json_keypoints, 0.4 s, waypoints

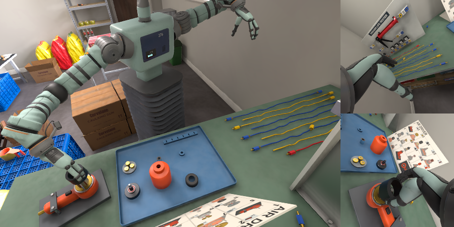R 378 -611 136, 0 0 -100, 96 27 0, 51, tips 12 7 104, 20 71 105, 5 70 105. L 455 233 362, 0 0 -100, -100 0 0, 81, tips 13 10 103, 18 -89 104, 3 -90 105. Base. Camera 846 -544 609, -61 47 -64, 67 73 -10
{"right": {"points": [378.1, -612.0, 255.7, 343.4, -620.9, 135.8, 411.8, -601.9, 135.6], "thumb": [12.0, 7.1, 104.4], "index": [19.9, 70.8, 105.3], "middle": [5.2, 70.5, 105.3]}, "left": {"points": [455.2, 232.5, 482.4, 404.8, 232.7, 362.5, 505.4, 232.8, 362.4], "thumb": [12.7, 10.3, 103.3], "index": [17.8, -89.1, 104.3], "middle": [3.4, -89.5, 105.2]}, "base": [0.0, 0.0, 0.000]}

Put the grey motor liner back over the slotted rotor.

{"right": {"points": [378.1, -611.4, 250.9, 350.5, -618.4, 131.0, 404.5, -603.4, 130.8], "thumb": [13.0, 26.9, 101.8], "index": [19.0, 61.4, 104.6], "middle": [5.2, 59.9, 103.3]}, "left": {"points": [454.9, 232.9, 482.4, 404.6, 233.1, 362.4, 505.2, 233.2, 362.4]}, "base": [0.1, 0.0, 0.000]}
